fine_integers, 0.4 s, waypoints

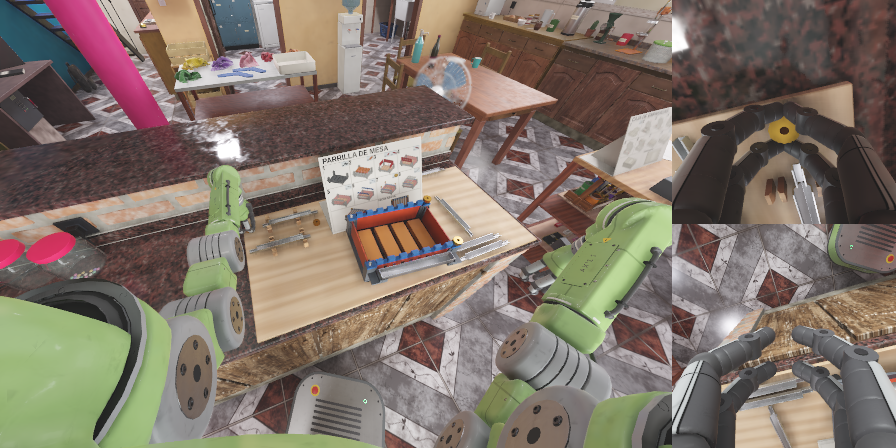R 440 -461 1112, 0 0 -100, -26 96 0, 14, tips 18 -15 147, 18 15 147, -18 15 147, -18 -15 147. L 594 457 950, 0 0 -100, 97 25 0, 0, tips 19 5 147, 18 -7 146, -18 -5 147, -18 6 147. Base. Camera 109 13 1666, 62 11 -78, 17 -99 0
44004,-46109,111157,-4187,31127,29,1366,1800,-1481,14679,1842,1486,14675,-1842,1490,14651,-1842,-1522,14660,59360,45742,95029,-19243,-24799,-31,0,1921,511,14659,1842,-681,14646,-1842,-502,14710,-1842,617,14707,0,0,0

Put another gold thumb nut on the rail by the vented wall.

43986,-46112,111161,-4187,31131,46,1377,1799,-1479,14684,1842,1546,14658,-1842,1513,14655,-1842,-1531,14658,59130,44918,97966,-19451,-24617,-5,0,1803,-186,14360,1842,452,14159,-1842,707,14173,-1842,-630,14166,-4,1,3
